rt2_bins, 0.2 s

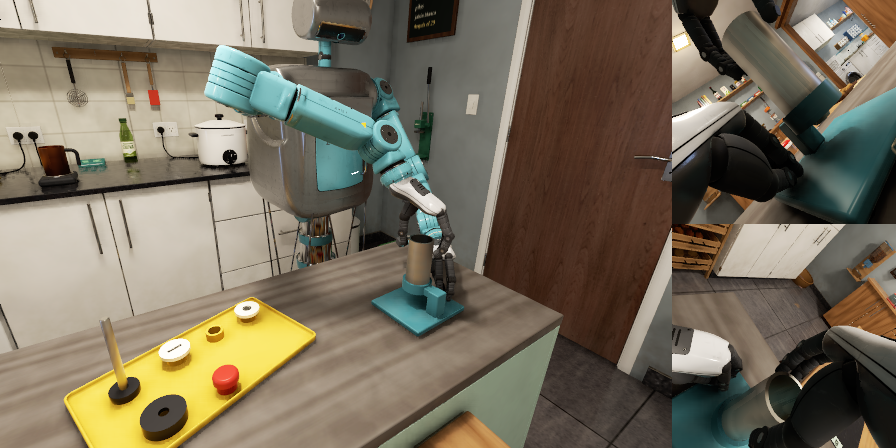R 537 -170 151, 0 -1 -100, 99 17 0, 58, tips 15 10 124, 24 83 125, 6 83 125. L 570 -118 26, 44 -44 -78, -55 55 -62, 0, tips 13 -48 122, 22 -51 126, 4 -51 127. Base. Camera 868 -727 437, -67 64 -36, 69 73 1

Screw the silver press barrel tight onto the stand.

0 127 129 127 128 128 181 98 128 128 128 128 128 128 128 128 128 128 128 128 128 128 128 255 128 128 128 128 128 128 128 128 128 128 128 128
